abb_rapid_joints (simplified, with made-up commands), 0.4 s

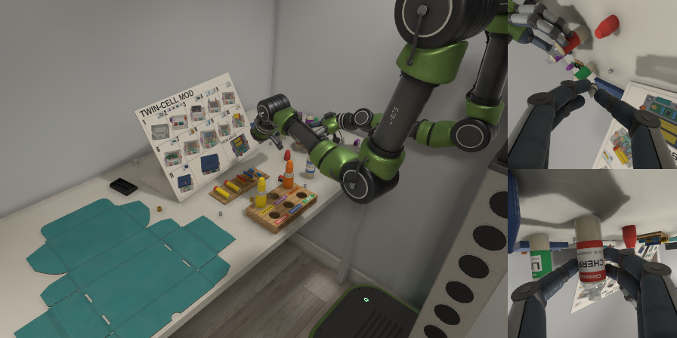R joints 1 -13 94 35 -13 -143, 552 -118 877, 59 69 -42, -76 65 2, 26, tips 0 -23 145, 12 21 147, -12 20 147. L joints -10 3 99 6 -69 -86, 578 26 934, 32 -77 -55, 43 63 -64, 7, tips 0 11 145, 12 -10 147, -12 -16 146. Torso joints 697. Base. Camera -121 891 1545, 55 -61 -57, -73 -69 3
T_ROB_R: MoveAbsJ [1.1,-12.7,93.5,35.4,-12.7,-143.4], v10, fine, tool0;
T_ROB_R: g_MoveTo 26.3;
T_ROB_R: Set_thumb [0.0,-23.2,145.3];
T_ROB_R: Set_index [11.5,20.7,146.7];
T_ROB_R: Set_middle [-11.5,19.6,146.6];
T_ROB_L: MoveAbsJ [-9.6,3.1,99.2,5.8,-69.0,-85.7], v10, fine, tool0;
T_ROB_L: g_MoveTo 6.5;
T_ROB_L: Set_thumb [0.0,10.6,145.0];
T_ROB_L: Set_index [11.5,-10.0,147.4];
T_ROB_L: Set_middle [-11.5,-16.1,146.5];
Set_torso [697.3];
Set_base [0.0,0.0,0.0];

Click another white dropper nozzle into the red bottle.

T_ROB_R: MoveAbsJ [1.1,-12.7,93.6,35.3,-12.7,-143.3], v10, fine, tool0;
T_ROB_R: g_MoveTo 10.2;
T_ROB_R: Set_thumb [0.0,-5.4,139.6];
T_ROB_R: Set_index [11.5,8.6,142.6];
T_ROB_R: Set_middle [-11.5,5.6,142.6];
T_ROB_L: MoveAbsJ [-14.6,-3.3,104.2,11.0,-70.5,-34.4], v80, fine, tool0;
T_ROB_L: g_MoveTo 0.0;
T_ROB_L: Set_thumb [0.0,3.0,142.0];
T_ROB_L: Set_index [11.5,1.3,142.5];
T_ROB_L: Set_middle [-11.5,-15.8,147.2];
